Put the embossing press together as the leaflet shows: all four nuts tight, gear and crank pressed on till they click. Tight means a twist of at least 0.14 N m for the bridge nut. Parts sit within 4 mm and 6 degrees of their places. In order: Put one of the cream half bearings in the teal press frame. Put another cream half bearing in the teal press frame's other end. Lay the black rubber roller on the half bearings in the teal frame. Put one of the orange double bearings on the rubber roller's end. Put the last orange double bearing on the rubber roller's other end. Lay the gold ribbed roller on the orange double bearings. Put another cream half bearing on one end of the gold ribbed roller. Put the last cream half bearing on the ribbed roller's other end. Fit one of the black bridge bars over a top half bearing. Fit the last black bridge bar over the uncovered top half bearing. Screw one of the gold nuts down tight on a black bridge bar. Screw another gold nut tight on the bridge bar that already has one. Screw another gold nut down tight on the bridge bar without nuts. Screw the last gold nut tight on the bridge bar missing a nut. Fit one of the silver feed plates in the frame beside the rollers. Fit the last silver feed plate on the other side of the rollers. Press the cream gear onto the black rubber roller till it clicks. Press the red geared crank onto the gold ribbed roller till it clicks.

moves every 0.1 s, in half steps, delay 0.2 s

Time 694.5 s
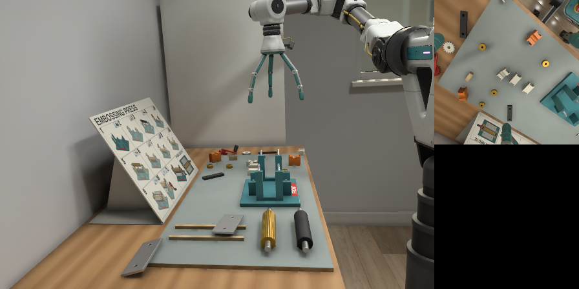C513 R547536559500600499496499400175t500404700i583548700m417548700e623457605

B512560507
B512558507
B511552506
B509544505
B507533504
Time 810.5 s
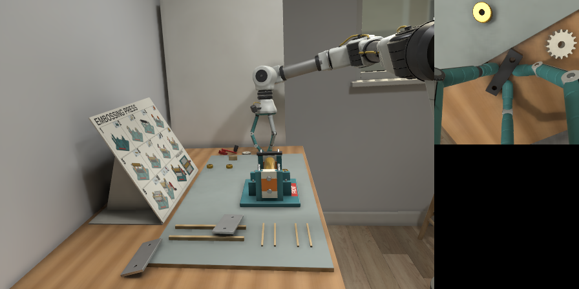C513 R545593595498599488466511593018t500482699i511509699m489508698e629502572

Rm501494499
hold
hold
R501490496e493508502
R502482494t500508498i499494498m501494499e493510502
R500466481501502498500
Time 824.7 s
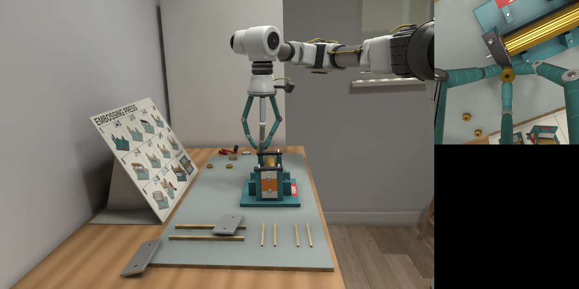C513 R528564504495600500409495458016t500487699i513507698m487508698e591505568

hold
hold
R501500496500548500500
R501500496500598500500
R500500494500638500500
R500500494500654500500i484495495m514490494e483500494
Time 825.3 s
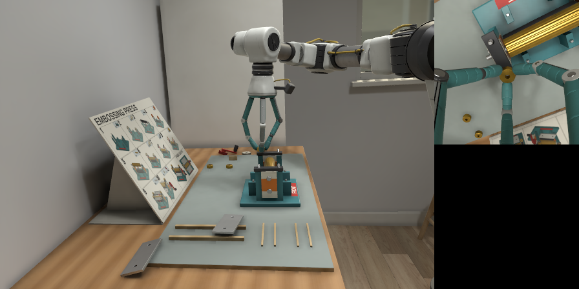C513 R528565504495600500407495462016t500487698i513507699m488508698e591506568

R499500496500660500500
R499500496500662500500
R499500497500662500500
R499500497500662500500e485500493
R498502499500662500500
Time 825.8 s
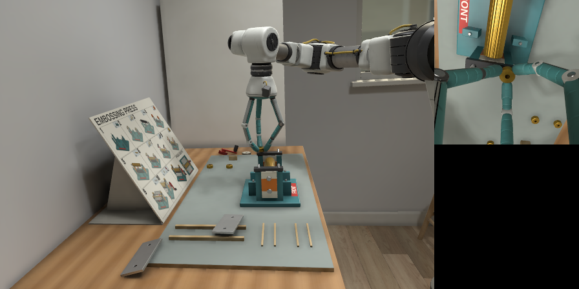C513 R528565503497600504418496557016t500487698i513508699m487508698e587506567

R498502499500662500500
R500502500500662500500
R499500502501664498500
R499500502501664498500e506496502
R501500503501664498500
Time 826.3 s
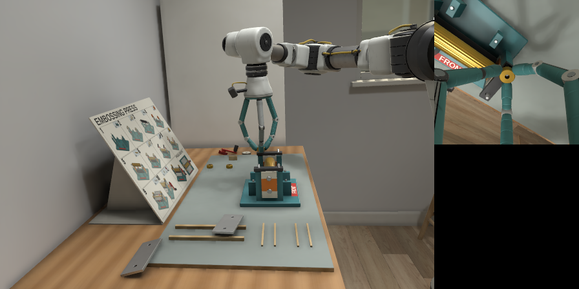C513 R527565503502600504514496599016t500487698i512508698m487508698e584506566

R501500503500662500500
R504502501500662500500
R504502501500662500500
R504502501500662500500
R504500499500662500500
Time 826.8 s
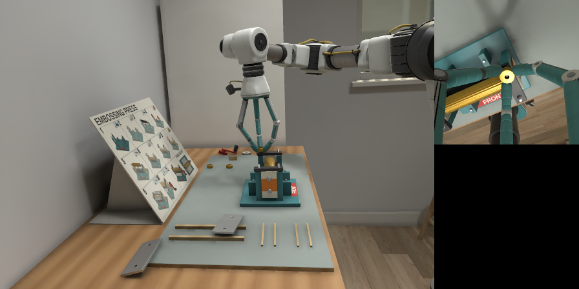C513 R527565504505600499595496531016t500487698i512508698m487508699e586506566

R504500499500662500500
R506500500498662499500e529496509
R505502497498662499500
R505502497498662499500t499508498i486494495m516492494
R505500497500662500500
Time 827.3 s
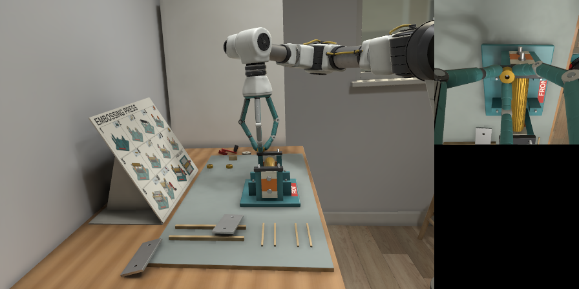C513 R527565504501600495571496429016t500487698i512508698m487508699e590506568

R506500496500662500500
R504502495500654500500t500506498i489496496m512493496e508496502
R503502497500610500500t500502500i496498499m504497499
R501500496500560500500t500499500i501500500m499500500
Rt500498500i501501500m499500500
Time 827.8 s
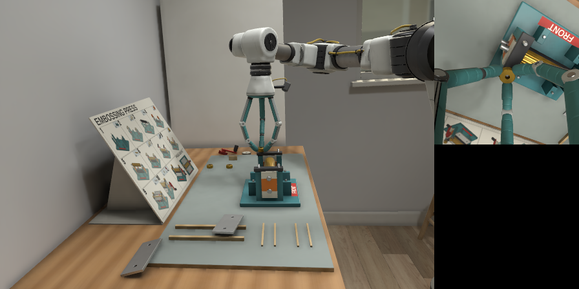C513 R528565504496600496469495405016t500487699i512508698m487508699e592506569

R501500498t500498500i501501500m498500500
Rt500498500i501502500m498501500
Rt500497500i502502500m497502500
Rm499501500
Rt500497500m499500500
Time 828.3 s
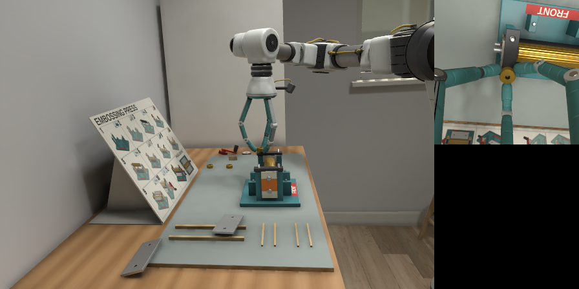C513 R528566504496600498446495416021t500485699i515509699m485509699e592505568

R503498497500490500500t500497500i501500500m499500500
R499496496503450497500
R498494493507402492500i501500500
R498494493509366492500t500499501
R499496496508348496500e487498496
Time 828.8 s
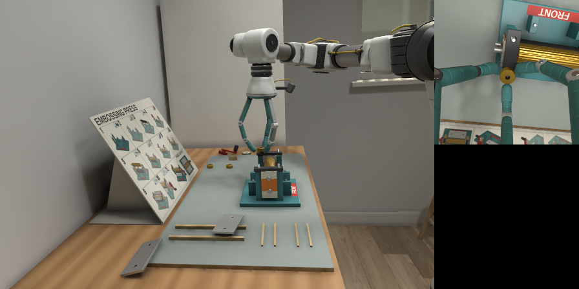C513 R528566504496600497452496413028t500480699i517510699m482511699e592505568

R501498496504342499500m499500500
R503498499502340501500
R503498499500338500500i501500501
R501498498500338500500
R503496499500338500500
